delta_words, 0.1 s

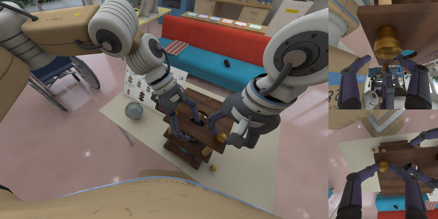R 158 293 122, 0 100 0, -74 0 67, 21, tips 0 -18 145, 0 20 146. L 84 317 161, 54 76 -36, 55 1 84, 59, tips 0 38 146, 0 -38 146. Base. Head 4 54. Camera 634, 0 81 58, 100 0 0

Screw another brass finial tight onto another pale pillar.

R up 1 near 1 tipaway 0 close 15t500521491i500469485 L right 3 down 8 near 3 tipaway 1 open 1t500500500i500500500 B500500500 E500500
